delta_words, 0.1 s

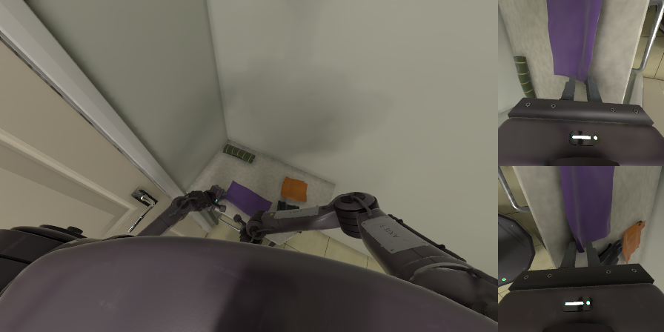R 59 803 208, 24 82 52, 45 -57 69, 19. L -130 805 333, 36 82 45, -46 57 -68, 20. Base. Head 9 57. Camera 1631, 0 84 54, 100 0 0

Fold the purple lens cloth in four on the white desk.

R left 6 up 1 near 9 tipnear 1 tipleft 1 L left 6 up 2 near 8 tipnear 1 B500500500
